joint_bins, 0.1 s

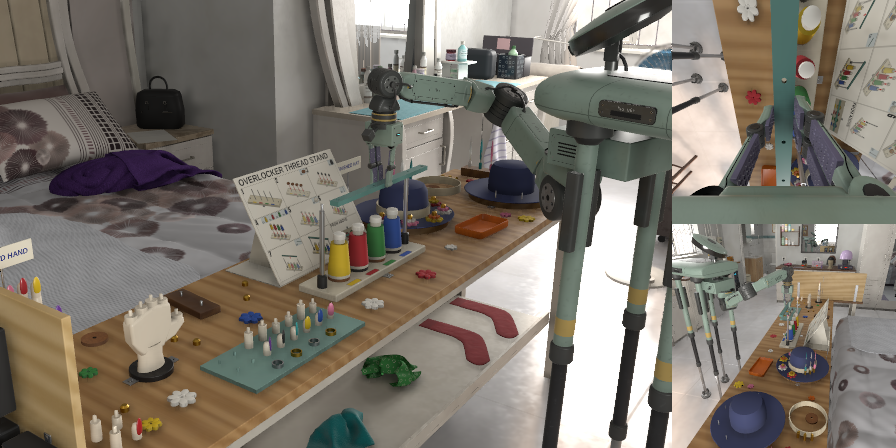R joints 26 115 -74 99 -63 100 -28, 629 231 265, 0 0 -100, 95 30 0, 23. Torso joints 616. Base. Camera -815 1465 786, 76 -57 -32, -60 -80 0

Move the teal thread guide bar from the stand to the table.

134 125 129 145 128 122 137 36 128 128 128 128
